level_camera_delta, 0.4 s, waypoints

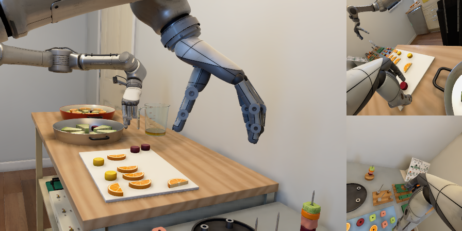R 77 112 505, 0 100 0, 96 0 -27, 104, tips 9 -10 133, 25 112 135, 7 113 135, -11 113 131. L -167 277 1224, 0 100 0, -3 0 100, 26, tips 14 -21 134, 16 -80 135, 7 -47 80, -11 -43 71. Base. Camera 385, 1 19 98, 100 -7 0

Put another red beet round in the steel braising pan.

R500500500500500500500 L540518446500499499501t500500500i500500500m500500500r500500499 B500500500
